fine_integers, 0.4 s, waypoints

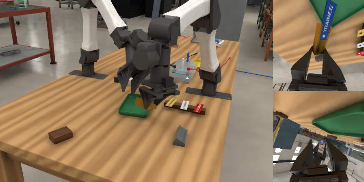R 319 6 70, 78 35 -51, -61 61 -51, 42. L 416 118 81, 9 6 -99, -76 65 -3, 36. Camera 1120 280 454, -87 -26 -41, -30 95 4
31866,604,6968,-10636,18254,-1237,4200,41625,11805,8122,-12717,27600,204,3582

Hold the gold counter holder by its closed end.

31977,957,6821,-10635,18258,-1255,4199,41622,11806,8122,-12717,27600,204,2584
